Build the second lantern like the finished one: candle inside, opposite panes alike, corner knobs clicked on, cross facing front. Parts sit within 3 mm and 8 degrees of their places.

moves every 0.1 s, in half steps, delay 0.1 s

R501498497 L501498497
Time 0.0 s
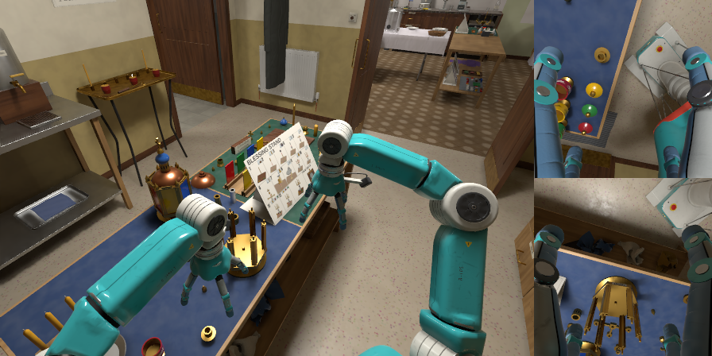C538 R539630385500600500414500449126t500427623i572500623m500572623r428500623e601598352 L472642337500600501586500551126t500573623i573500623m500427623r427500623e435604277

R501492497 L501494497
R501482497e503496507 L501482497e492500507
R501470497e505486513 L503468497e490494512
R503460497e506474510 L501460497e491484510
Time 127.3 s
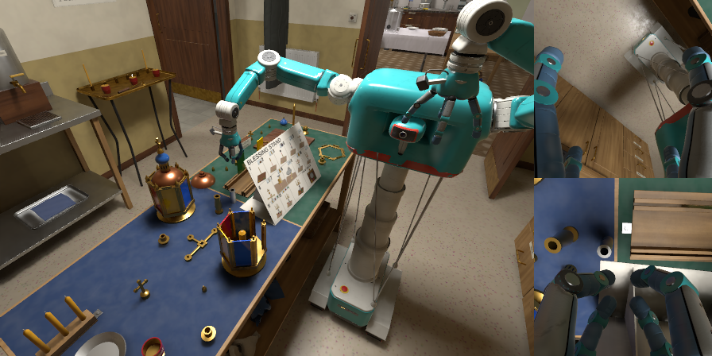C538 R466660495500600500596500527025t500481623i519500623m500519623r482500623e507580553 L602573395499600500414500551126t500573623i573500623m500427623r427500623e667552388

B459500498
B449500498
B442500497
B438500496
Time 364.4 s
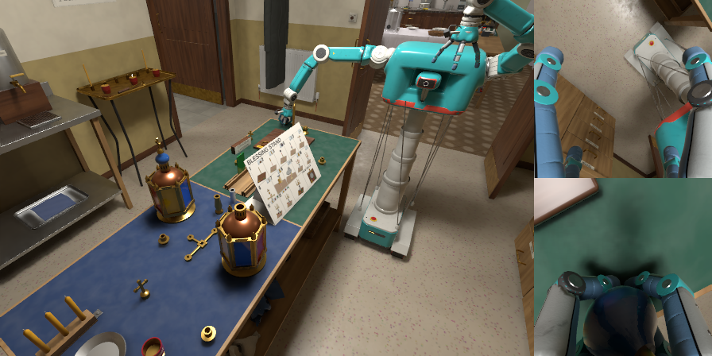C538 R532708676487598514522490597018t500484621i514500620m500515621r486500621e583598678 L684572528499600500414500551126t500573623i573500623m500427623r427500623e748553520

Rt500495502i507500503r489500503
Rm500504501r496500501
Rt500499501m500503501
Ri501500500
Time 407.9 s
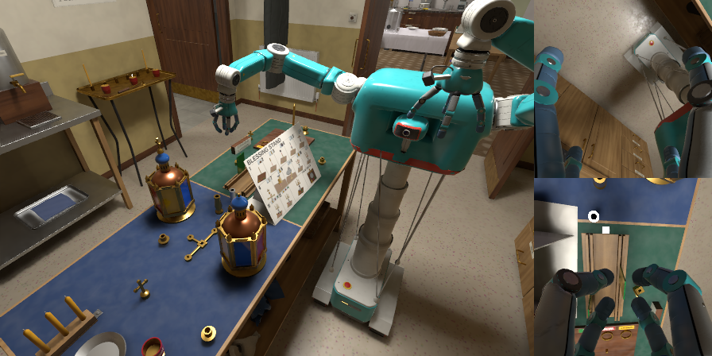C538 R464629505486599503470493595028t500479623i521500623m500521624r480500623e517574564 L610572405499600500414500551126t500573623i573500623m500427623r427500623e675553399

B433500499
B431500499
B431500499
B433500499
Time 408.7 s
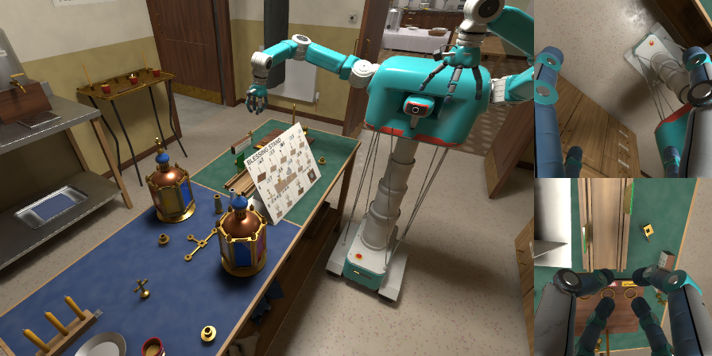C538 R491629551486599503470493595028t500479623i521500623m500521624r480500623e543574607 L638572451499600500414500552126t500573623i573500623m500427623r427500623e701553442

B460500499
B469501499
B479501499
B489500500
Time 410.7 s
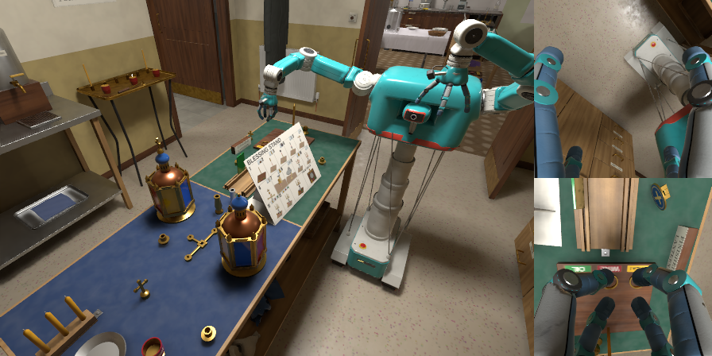C538 R502650569487599503471493595028t500479623i521500623m500521624r480500623e553596625 L648593468499600500414500552126t500573623i573500623m500427623r427500623e712574458

R501516502e500530500 L503516501e497526503
hold
hold
L501496502
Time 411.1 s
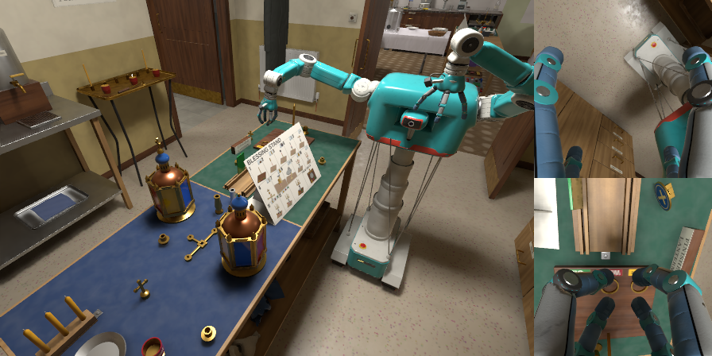C538 R502653569486599503471493595028t500479623i521500623m500521624r480500623e554600625 L648596468499600500414500552126t500573623i573500623m500427623r427500623e711577459

hold
hold
R496506517
R488514537
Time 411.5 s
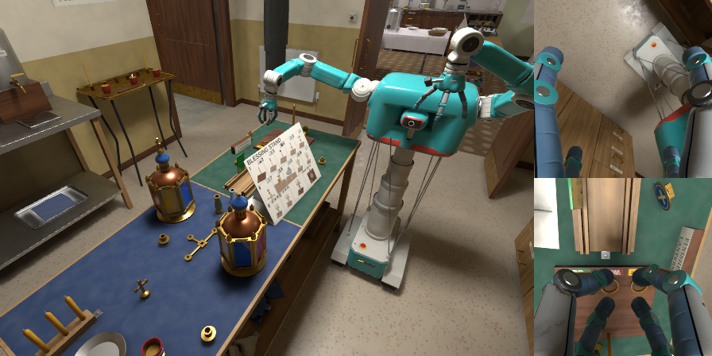C538 R502653569486599503471493595028t500479623i521500623m500521624r480500623e554600625 L648596468499600500414500552126t500573623i573500623m500427623r427500623e711577459

R478524560
R470532578
R466538590
R468540594
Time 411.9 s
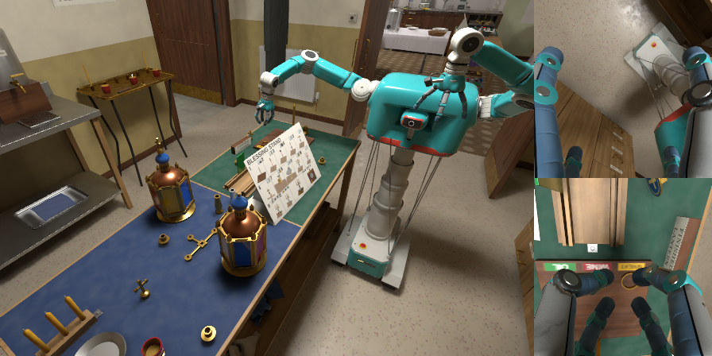C538 R496660583487599503471493595028t500479623i521500623m500521624r480500623e558594629 L648596468499600500414500552126t500573623i573500623m500427623r427500623e711577459

R468540594
R466540595
R465540593 L501498502
R465544593
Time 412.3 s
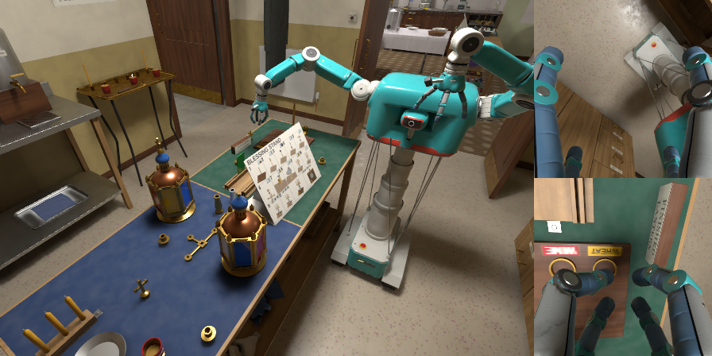C538 R488669603486599503471493595028t500479623i521500623m500521624r480500623e558594630 L648596468499600500414499552126t500573623i573500623m500427623r427500623e711577459

R466546590
R467548588500498500500
R471554580
R475556569
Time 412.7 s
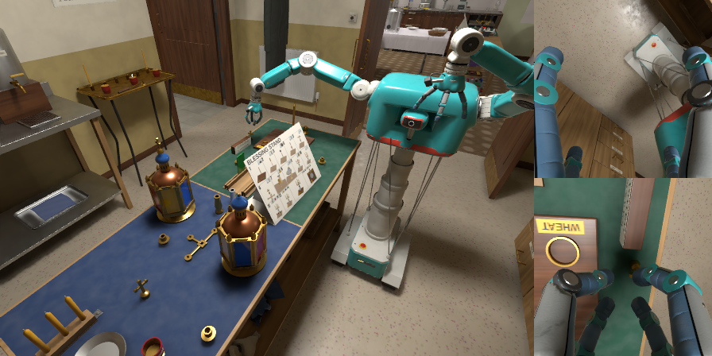C538 R480680623486599503470493595028t500479623i521500623m500521624r480500623e555603630 L648596468499600500414499552126t500573623i573500623m500427623r427500623e711577459

R483548545
R492536523
R499520509
hold
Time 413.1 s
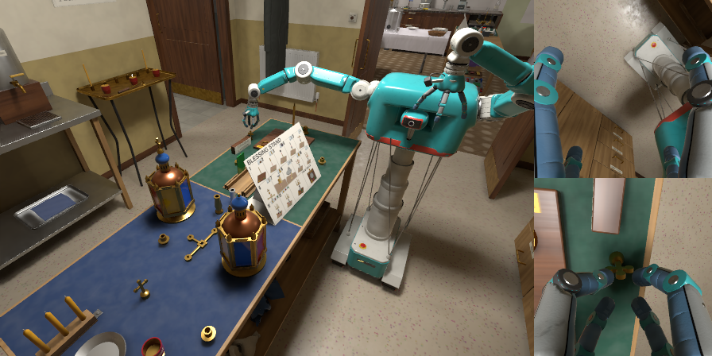C538 R477690631486599503470493595028t500479623i521500623m500521624r480500623e553611628 L648596468499600500414500552126t500573623i573500623m500427623r427500623e711577459

hold
hold
R500516500500502500500
R500534500500504500500
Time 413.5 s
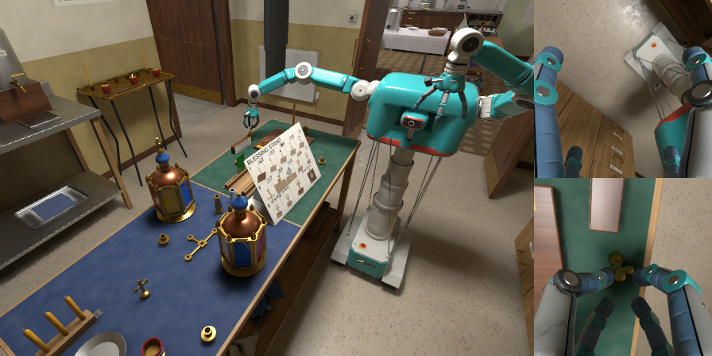C538 R477691631486599503471493595028t500479623i521500623m500521624r480500623e552612628 L648596468499600500414499552126t500573623i573500623m500427623r427500623e711577459

R501540502
R501536502
R502528499
R500520500
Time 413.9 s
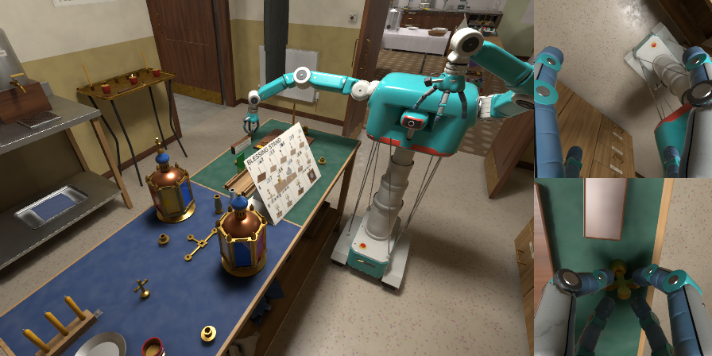C538 R477699631486599503472493596028t500479623i521500623m500521624r480500623e551617628 L648596468499600500414500552126t500573623i573500623m500427623r427500623e711577459

R500510500
hold
hold
Rt500505500i496500500m500495500r504500500
R501498502i495500500m500494500r505500500
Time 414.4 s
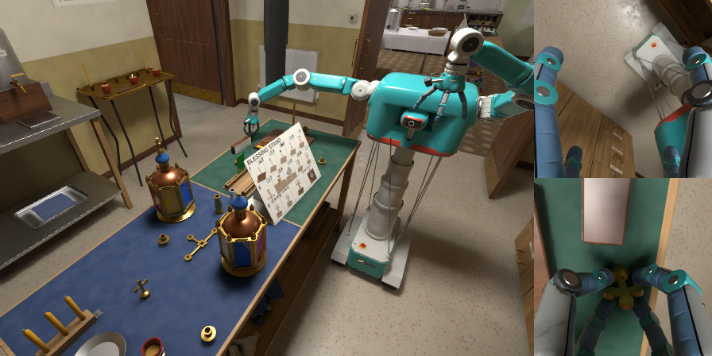C538 R477701631486599504472493596028t500479623i521500623m500521624r480500623e551619627 L648596468499600500414500552126t500573623i573500623m500427623r427500623e711577459

Rt500505500i495500500m500494500r505500500
Rt500505500i495500500m500494500r505500500
Rt500505500i495500500m500494500r505500500
Rt500505500i495500500m500494500r505500500
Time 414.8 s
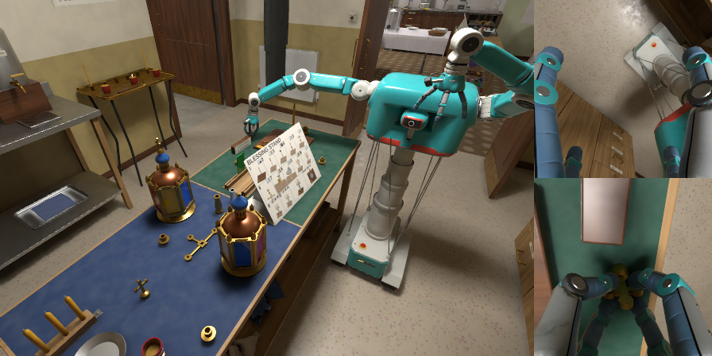C538 R477701631486599504472493596013t500487623i514500623m500513624r486500623e551619627 L648596468499600500414500552126t500573623i573500623m500427623r427500623e711577459

R501498502t500505500i495500500m500493499r506500500
Rt500501500i494500500m500498499r501500500
Rt500505497i494500496m500492495r507500496
Rt500511493i485500490m500483490r516500490
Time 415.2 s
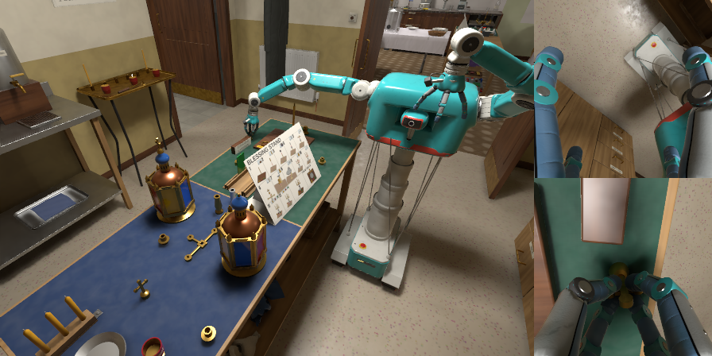C538 R477701631486599503472493596009t500489624i511500624m500511624r488500624e551619627 L648596468499600500414500552126t500573623i573500623m500427623r427500623e711577459

Rt500517489i478500484m500476483r524500484
Rm500476484
hold
R503486501
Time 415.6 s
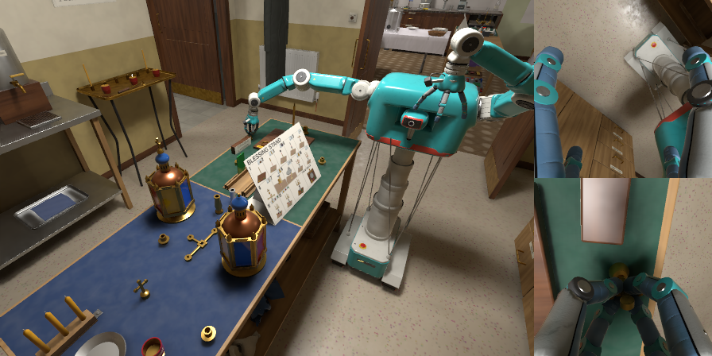C538 R477701631486599504472493596004t500491622i509500622m500508622r491500622e551619627 L648596468499600500414500552126t500573623i573500623m500427623r427500623e711577459

R503472501
R500454500m500478485
R500440496500502500500
R502420484500506500500
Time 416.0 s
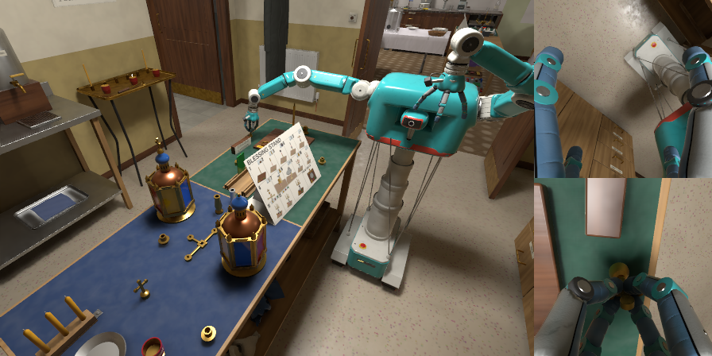C538 R477693631486599504473493596004t500491622i509500622m500509622r491500622e552613628 L648596468499600500414500552126t500573623i573500623m500427623r427500623e711577459

R506404470499510498500
R507404450499514498500
R507416435499518498500
R508430422497522499500
